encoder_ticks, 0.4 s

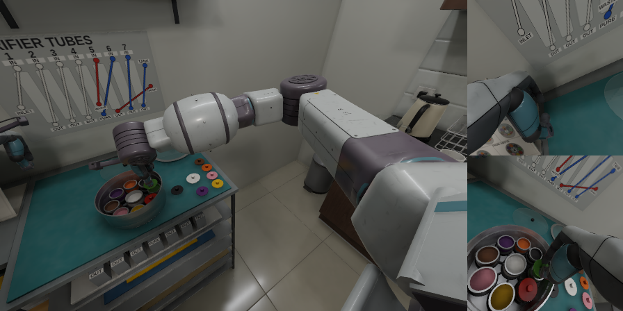R joints 113 42 -97 112 48 -82 92, 740 -116 950, -1 0 -100, 96 -28 -1, 0, tips 21 44 153, 24 73 155, 9 56 79. L joints 126 23 -119 55 87 -46 44, 1033 187 998, 0 -1 -100, -100 -7 0, 15, tips 24 -33 133, 26 -83 135, 8 -54 93. Torso joints 452. Base. Camera 196 -55 1421, 60 -50 -62, -64 -77 0
3337,2527,945,3328,2592,1112,3093,0,21,44,153,24,73,155,9,56,79,3481,2308,697,2676,3038,1529,2552,15,24,-33,133,26,-83,135,8,-54,93,452,0,0,2048

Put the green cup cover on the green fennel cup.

3318,2534,941,3328,2569,1126,3099,0,23,57,149,26,61,151,9,55,79,3481,2309,697,2676,3038,1529,2551,15,24,-33,133,26,-83,135,8,-54,93,452,0,0,2048
